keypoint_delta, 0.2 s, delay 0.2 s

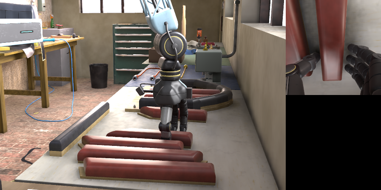R 82 366 1077, 2 100 4, 27 -4 96, 66, tips 0 -46 176, 30 44 178, 0 44 178, -30 44 178. Camera 394, 0 22 98, 100 0 0

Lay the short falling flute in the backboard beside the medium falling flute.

R500501499503500512496501489t500507500i500493500m500493500r500493500
